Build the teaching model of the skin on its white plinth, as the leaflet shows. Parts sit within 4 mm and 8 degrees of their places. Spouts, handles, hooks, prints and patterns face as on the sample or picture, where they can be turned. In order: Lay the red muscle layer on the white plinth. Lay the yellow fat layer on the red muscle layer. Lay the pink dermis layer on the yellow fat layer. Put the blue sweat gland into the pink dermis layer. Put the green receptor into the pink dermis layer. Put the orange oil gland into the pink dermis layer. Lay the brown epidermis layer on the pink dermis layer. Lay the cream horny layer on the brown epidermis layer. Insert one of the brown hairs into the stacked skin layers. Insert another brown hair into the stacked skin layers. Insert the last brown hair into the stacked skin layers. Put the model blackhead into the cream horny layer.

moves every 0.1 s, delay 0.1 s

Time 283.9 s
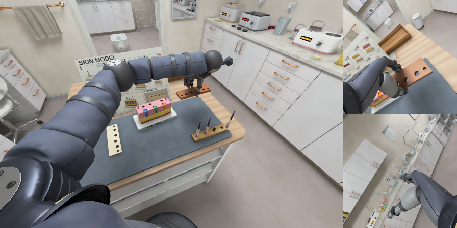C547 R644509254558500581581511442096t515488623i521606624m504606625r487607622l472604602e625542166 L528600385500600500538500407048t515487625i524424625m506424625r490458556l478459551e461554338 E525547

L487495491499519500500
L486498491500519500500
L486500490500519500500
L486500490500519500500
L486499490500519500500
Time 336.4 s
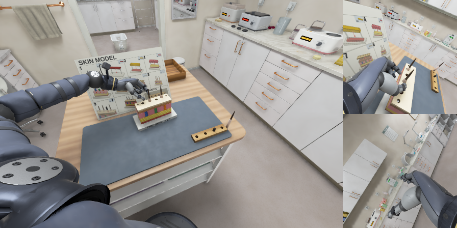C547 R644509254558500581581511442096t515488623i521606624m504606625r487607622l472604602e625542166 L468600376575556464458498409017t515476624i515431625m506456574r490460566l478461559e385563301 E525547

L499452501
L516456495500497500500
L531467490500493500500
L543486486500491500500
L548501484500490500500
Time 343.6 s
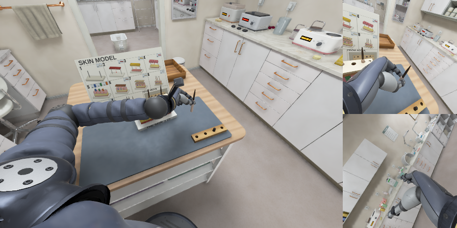C547 R644509254558500581581511442096t515488623i521606624m504606625r487607622l472604602e625542166 L521595359580556522526501403001t515464624i516442625m506455563r490457556l478458550e410582320 E525547

L451483508e455464471
L451483508e459462467
L451482507e461461462
L451482507
L452482507
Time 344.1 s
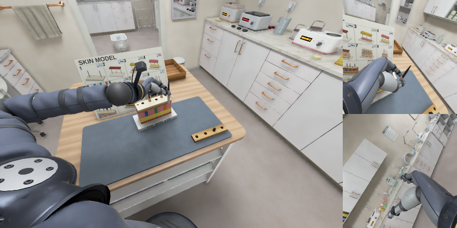C547 R644509254558500581581511442096t515488623i521606624m504606625r487607622l472604602e625542166 L494585363580556521526500403001t515464624i516442625m506455563r490457556l478458550e386562303 E525547

L451484507
L453489507
L461504506
L472520504
L485525503
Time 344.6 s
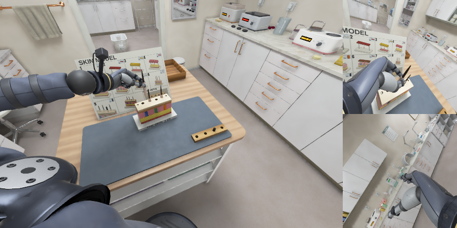C547 R644509254558500581581511442096t515488623i521606624m504606625r487607622l472604602e625542166 L471579366580556521526500403001t515464624i516442625m506455563r490457556l478458550e376543282 E525547

L495521502
L499512500
hold
hold
hold
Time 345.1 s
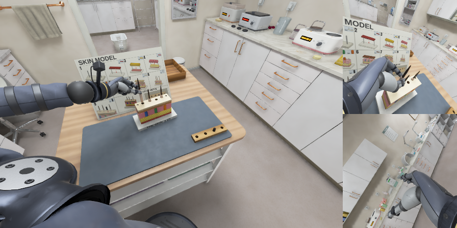C547 R644509254558500581581511442096t515488623i521606624m504606625r487607622l472604602e625542166 L465589367580556521526500403001t515464624i516442625m506455563r490457556l478458550e375543281 E525547

hold
L500501501
L500502502501500500500
L500503502501500499500
L500502501501500499500
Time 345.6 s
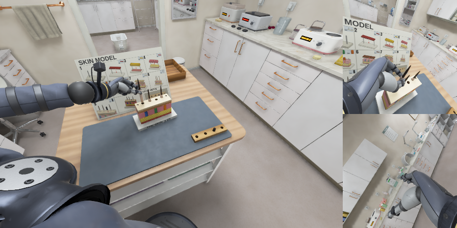C547 R644509254558500581581511442096t515488623i521606624m504606625r487607622l472604602e625542166 L465589367580556522526501403001t515464624i516442625m506455563r490457556l478458550e375544281 E525547

L500503501
L500503500
L500503500
L500503500
L500502500
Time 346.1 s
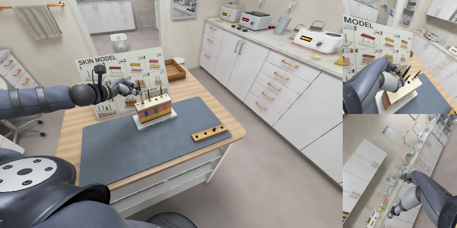C547 R644509254558500581581511442096t515488623i521606624m504606625r487607622l472604602e625542166 L465591368581555522526501403001t515464624i516442625m506455563r490457556l478458550e375545281 E525547

L500502500
L500504500
L500505500
L500505500
L500505500
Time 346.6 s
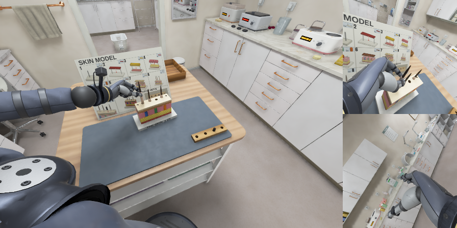C547 R644509254558500581581511442096t515488623i521606624m504606625r487607622l472604602e625542166 L465592368581555522526501403001t515464624i516442625m506455563r490457556l478458550e375546282 E525547

L500506500
L500506500
L500506500
L500505500
L500505500
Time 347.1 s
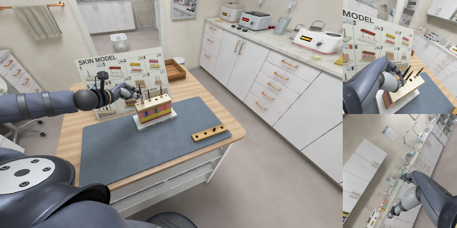C547 R644509254558500581581511442096t515488623i521606624m504606625r487607622l472604602e625542166 L465596368581555522526501403001t515464624i516442625m506455563r490457556l478458550e376547283 E525547

L500506499t503490497
L500505499
L500505500
L500506500
L500505500
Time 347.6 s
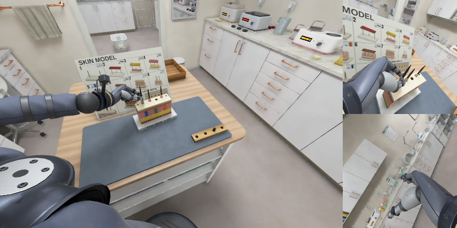C547 R644509254558500581581511442096t515488623i521606624m504606625r487607622l472604602e625542166 L465599368581555522526501403001t516464624i516442625m506455563r490457556l478458550e376548283 E525547

L500505500
L500506500
L500506500
L499505500
L500505500
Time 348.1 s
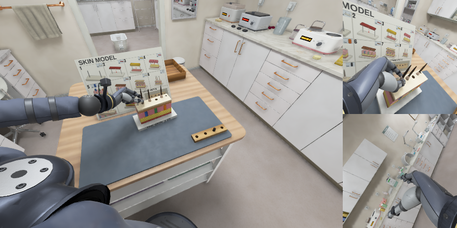C547 R644509254558500581581511442096t515488623i521606624m504606625r487607622l472604602e625542166 L465602368581555522526501403001t516464624i516442625m506455563r490457556l478458550e376549284 E525547

L500506500
L500505500
L500505500
Lt501490497i502511496
hold
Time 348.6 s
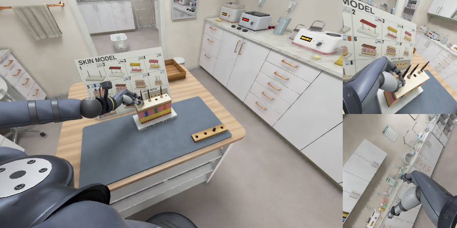C547 R644509254558500581581511442096t515488623i521606624m504606625r487607622l472604602e625542166 L465605368581555522526501403001t516464624i516442625m506455563r490457556l478458550e376550285 E525547

hold
Lt500495498i500505498
Lt500499500i499500500
Lt500501500i500498500
Lt501503500i500497500
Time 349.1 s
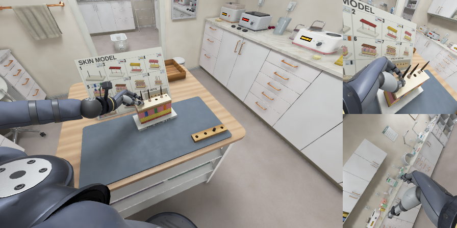C547 R644509254558500581581511442096t515488623i521606624m504606625r487607622l472604602e625542166 L465605368581555522526501403002t516465624i516441625m506455563r490457556l478458550e376550285 E525547

Lt501504500i500496500
Lt500506500i499494500m500500502r500501502l500501501
Lt499505500m500499504r501503503l501502505
Lm500501504r500502506l500502504
Lm500501507r500501504l501502506
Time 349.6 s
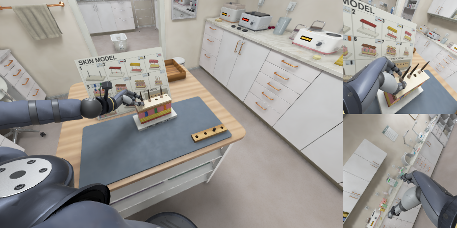C547 R644509254558500581581511442096t515488623i521606624m504606625r487607622l472604602e625542166 L465605368581555522526501403012t516472624i515435625m506455566r490459558l478459553e376550285 E525547

Lr500500503l500500503
Lm500499504r500499504l500500503
Lm500500502l500500502
Lm500500502r500500502l501501502
Lm500501503r500500502l501500501
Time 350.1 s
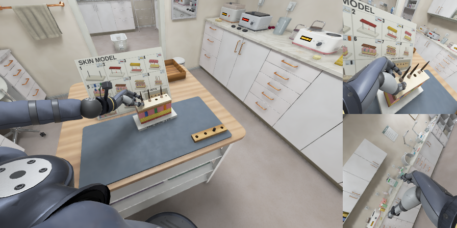C547 R644509254558500581581511442096t515488623i521606624m504606625r487607622l472604602e625542166 L465605368581555522526501403012t515472624i515434625m507456573r490459565l478461559e376550285 E525547

Lm500500502l501500501
L498498499r500500501
L493495498
L487492496
L482488495
L481487495
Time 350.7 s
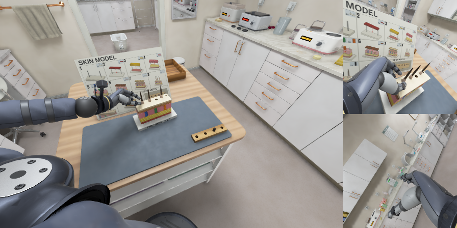C547 R644509254558500581581511442096t515488623i521606624m504606625r487607622l472604602e625542166 L462603367581555522526501403012t515472624i515434625m507456574r490459566l479461559e375548282 E525547

L485489496
L491494498
L496498499
hold
hold
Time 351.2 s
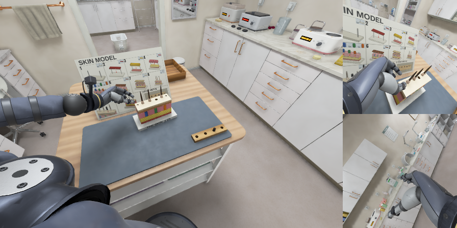C547 R644509254558500581581511442096t515488623i521606624m504606625r487607622l472604602e625542166 L455598365581555522526501403012t515472624i515434625m507456574r490459566l479461559e374543276 E525547

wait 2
Le499508498
Le498513496
hold
Le498511496
L500500500
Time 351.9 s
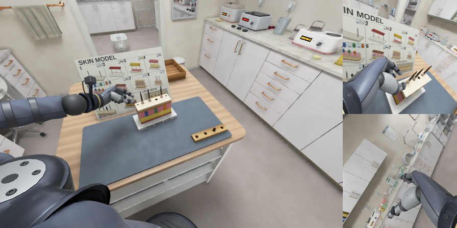C547 R644509254558500581581511442096t515488623i521606624m504606625r487607622l472604602e625542166 L455598365581555522526501403012t515472624i515434625m507456574r490459566l479461559e373547274 E525547

Le498513496
hold
Re500500499 Le499514496
Le500516495
Le500517495
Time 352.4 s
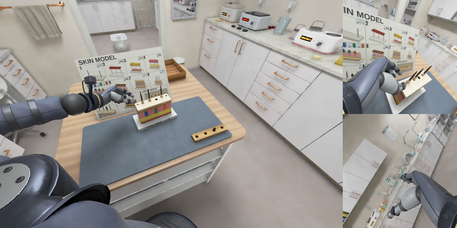C547 R644509254558500581581511442096t515488623i521606624m504606625r487607622l472604602e625542166 L455598365581555522526501403012t515472624i515434625m507456574r490459566l479461559e372553272 E525547

Le501515497
Le500515495
Le500517494
Le501518495
Le502520495
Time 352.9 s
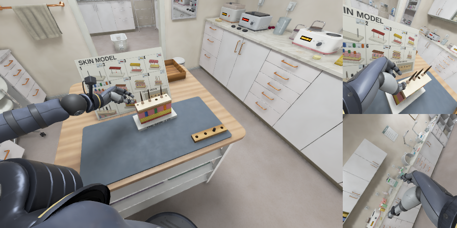C547 R644510254558500581581511442096t515488623i521606624m504606625r487607622l472604602e625542166 L455599365581555522526501403012t515472624i515434625m507456574r490459566l479461559e372562269 E525547

Le503524494
Le505527494
Le506529494
Le506523496
hold
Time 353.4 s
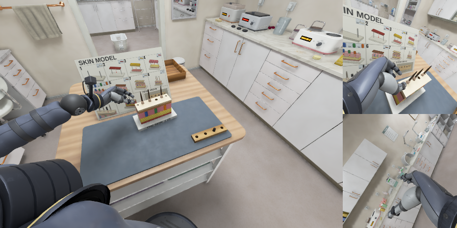C547 R644509254558500581581511442096t515488623i521606624m504606625r487607622l472604602e625542166 L455598365581555522526501403012t515472624i515434625m507456574r490459566l479461559e375576266 E525547

hold
hold
hold
L500491500t500502500i500498500e498494501
L500480500e496486503
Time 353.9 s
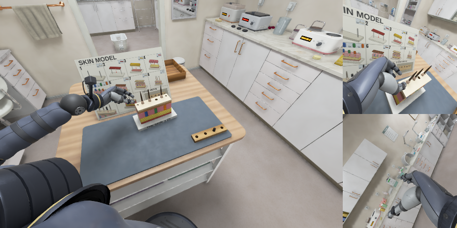C547 R644509254558500581581511442096t515488623i521606624m504606625r487607622l472604602e625542166 L455598365581555522526501403012t515472624i515434625m507456574r490459566l479461559e375579266 E525547

L502468499501501501500
L506459497501504503500
L511464494502509505500
L516475492503514508500
L518490491504516509500e501492514
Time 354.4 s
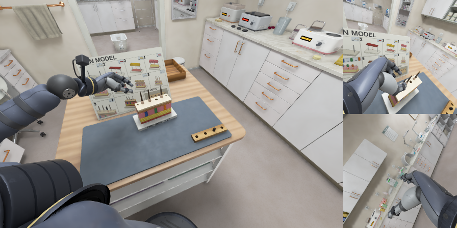C547 R644509254558500581581511442096t515488623i521606624m504606625r487607622l472604602e625542166 L459581363579559516516504401015t515474624i515432625m507456574r490459566l479461559e374571270 E525547

L518501491504516509500
L517507491504515509500
L518509490504515509500
L519509490504515509500
L519508490504516509500
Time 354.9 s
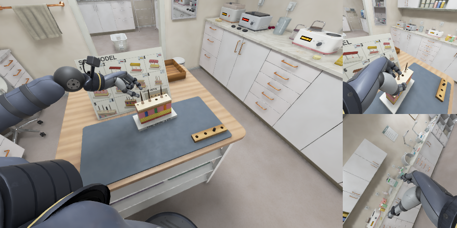C547 R644509254558500581581511442096t515488623i521606624m504606625r487607622l472604602e625542166 L468583357569572498485512402015t515474624i515432625m507456574r490459566l479461559e375566277 E525547

L518508490503516509500
L518508490503515509500
L519508490504515509500
L519509490505516509500
L520509491505516508500
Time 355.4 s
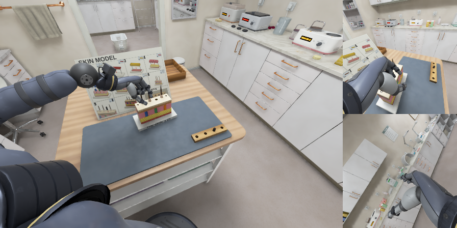C547 R644509254558500581581511442096t515488623i521606624m504606625r487607622l472604602e625542166 L478588351553584485455513412015t515474624i515432625m507456574r490459566l479461559e377558287 E525547

L520509491505515508500
L521509491505515508500
L521509491506516507500
L522509492507516506500
L522509493507515506500
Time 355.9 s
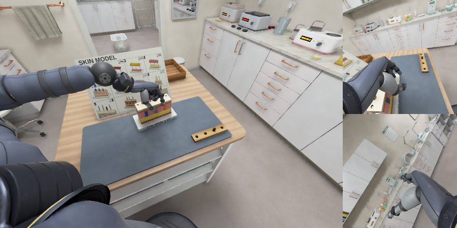C547 R644509254558500581581511442096t515488623i521606624m504606625r487607622l472604602e625542166 L489593346535592481429513431015t515474624i515432625m507456574r490459566l479461559e383550300 E525547

L522509494507515506500
L523509494507516505500
L523509494508516504500
L523509495509516504500
L523509496509515504500
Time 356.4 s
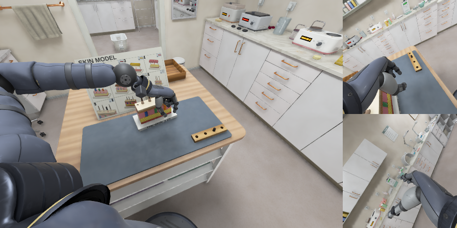C547 R644509254558500581581511442096t515488623i521606624m504606625r487607622l472604602e625542166 L500598343521597486412512454015t515474624i515432625m507456574r490459566l479461559e394544312 E525547

L523510496509515503500e524491519
L524510497509516502500
L524509498509516501500
L524509498509515500500
L523509499510515500500
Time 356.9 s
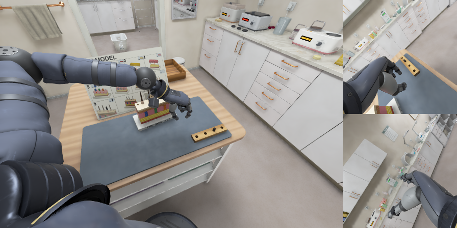C547 R644509254558500581581511442096t515488623i521606624m504606625r487607622l472604602e625542166 L514604342513599499402513488015t515474624i515432625m507456574r490459566l479461559e407540323 E525547

L523510500510516500500
L524510500510516499500
L524509501510515499500e524505512
L523509501510515499500e522504510
Re500500500 L523509501510515498500e522508509
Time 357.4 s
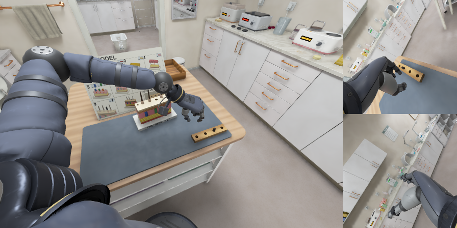C547 R644510254558500581581511442096t515488623i521606624m504606625r487607622l472604602e625542166 L527610343515598514403512520015t515474624i515432625m507456574r490459566l479461559e420543331 E525547

L523510501509515498500e522512509
L523509501509515498500
L523510501510516498500
L523510502510516499500
L523510502510515499500
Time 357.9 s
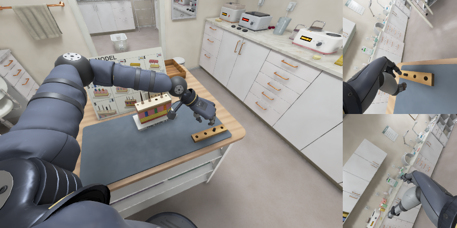C547 R644509254558500581581511442096t515488623i521606624m504606625r487607622l472604602e625542166 L540615344524594526414508550015t515474624i515432625m507456574r490459566l479461559e433549336 E525547

L522509501510514498500
L520508501509513498500
L515506501507511499500
L510505501504507500500
L505502501502503499500
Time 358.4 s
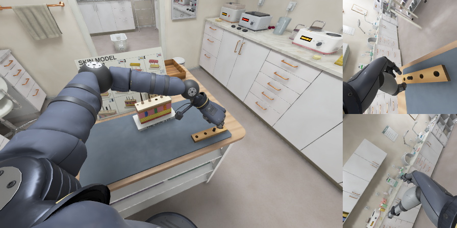C547 R644510254558500581581511442096t515488623i521606624m504606625r487607622l472604602e625542166 L551619345532589533428500569015t515474624i515432625m507456574r490459566l479461559e444556338 E525547

hold
hold
hold
hold
L501506500e502500500
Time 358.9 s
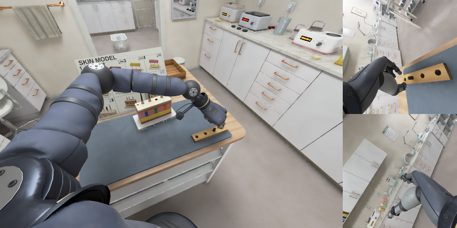C547 R644509254558500581581511442096t515488623i521606624m504606625r487607622l472604602e625542166 L552619345533588533429500570015t515474624i515432625m507456574r490459566l479461559e445557338 E525547

Re500501500 L502513500e505503499
L502519500500501501500
L502521501
L502517501
L501511501
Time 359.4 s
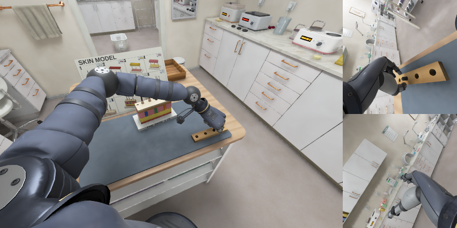C547 R644509254558500581581511442096t515488623i521606624m504606625r487607622l472604602e625542166 L553628346533589533430500571015t515474624i515432625m507456574r490459566l479461559e447560338 E525547

L501505500
hold
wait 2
Lt500495500i500505500
hold
Li500505500
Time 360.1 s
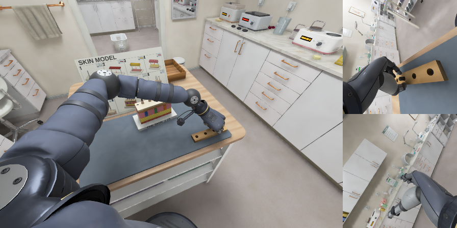C547 R644509254558500581581511442096t515488623i521606624m504606625r487607622l472604602e625542166 L553630346533588533430500571014t515474624i515433625m507456574r490459566l479461559e448562338 E525547

Lt500496500i501506500
Li501505500
Lt500497500i501506500
Lt499496500i500506500
Li500506500
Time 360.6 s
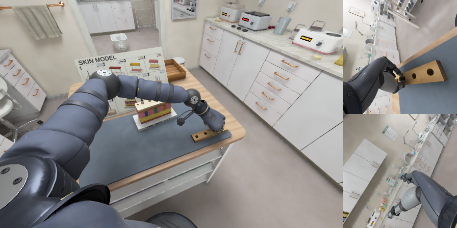C547 R644509254558500581581511442096t515488623i521606624m504606625r487607622l472604602e625542166 L553630346533588533430500571004t516467624i516441626m507456574r490459566l479461559e448562338 E525547

Lt500499500i500503499
Lt501495498i501507497m500500498r500500499l500500499
Lt502490497i502510496m500500497r500500497l500500497
Lm500500497
Lt501489497i502510497m500500497r500500497
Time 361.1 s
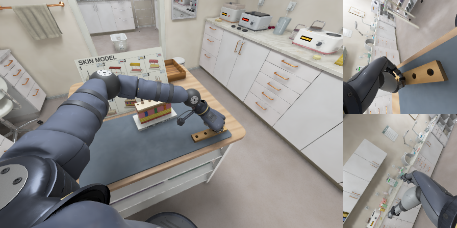C547 R644509254558500581581511442096t515488623i521606624m504606625r487607622l472604602e625542166 L553630346533588533430500571001t515466624i516444625m507456573r490459565l479461558e448562338 E525547

Li502511496m500500497r500500497l501499498
Lm500500497l501499498
Lm500500497r500500497l501499498
Lt501489497i501511496m500500497r500500497l500500498
L500496500m500500497l500500498
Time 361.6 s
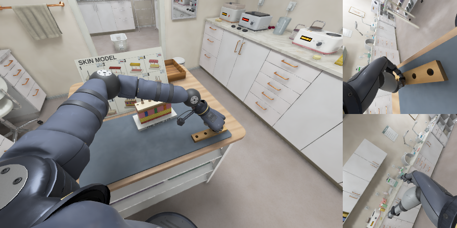C547 R644509254558500581581511442096t515488623i521606624m504606625r487607622l472604602e625542166 L553630346533588533430500571001t515466624i517444626m507456568r490459561l479460555e448562338 E525547

L500488500m500500497r500499497l500500498
L497482502
L491479503t501489496m500499497l500499498e489488500
L480479507e481488499
L467480513r499499499e467489496
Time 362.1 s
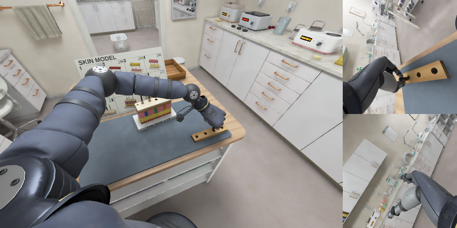C547 R644509254558500581581511442096t515488623i521606624m504606625r487607622l472604602e625542166 L551623347533588533430500571001t515466624i516444626m507456564r490459557l479459552e445559338 E525547

L458480517
L455479518
L455480519
L456480518e464494488
L456480518e467493487
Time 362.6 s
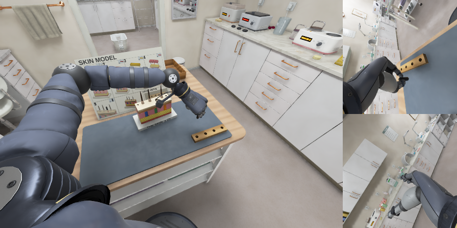C547 R644509254558500581581511442096t515488623i521606624m504606625r487607622l472604602e625542166 L530612355533588533430500571001t515465624i516444626m507455563r490458556l478459551e426555334 E525547

L456480518e469494486
L455481519e472495485
L455480519e474496485
L455480519e478496486
L456480519e481496487
